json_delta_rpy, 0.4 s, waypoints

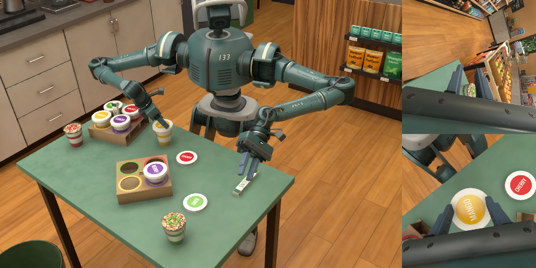R 254 -172 113, -38 33 -86, 65 76 0, 64. L 587 307 238, 91 -1 -41, 31 -66 69, 24. Base. Camera 1454 598 1048, -73 -36 -58, -40 91 -6

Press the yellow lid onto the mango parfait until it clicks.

{"right": {"position": {"x": 0.0, "y": -0.2, "z": 9.4}, "rotation": {"roll": -0.2, "pitch": -0.5, "yaw": 0.0}, "grip": 0.91}, "left": {"position": {"x": 1.5, "y": -0.7, "z": 0.0}, "rotation": {"roll": 0.0, "pitch": 0.1, "yaw": 0.0}}, "base": {"forward": 0.1, "left": 0.2, "turn_left": 0.0}}
